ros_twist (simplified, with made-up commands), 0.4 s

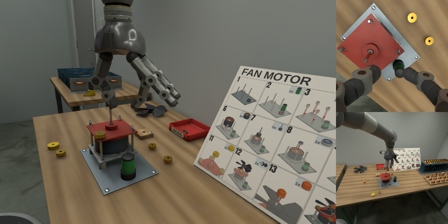R 462 -450 974, 2 -4 -100, 61 -79 4, 33, tips 0 -29 176, 30 125 157, 0 27 179, -30 125 157. Camera 223 -852 1111, 66 67 -33, 73 -69 5

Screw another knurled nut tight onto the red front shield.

twist: {linear: {x: 0.180, y: 0.009, z: -0.122}, angular: {x: 0.01, y: -0.01, z: 0.02}}
gripper: {position: 0.033}
thumb: {thumb_x: 0.000, thumb_y: 0.000, thumb_z: 0.000}
index: {index_x: 0.000, index_y: 0.000, index_z: 0.000}
middle: {middle_x: 0.000, middle_y: 0.000, middle_z: 0.000}
ring: {ring_x: 0.000, ring_y: 0.000, ring_z: 0.000}
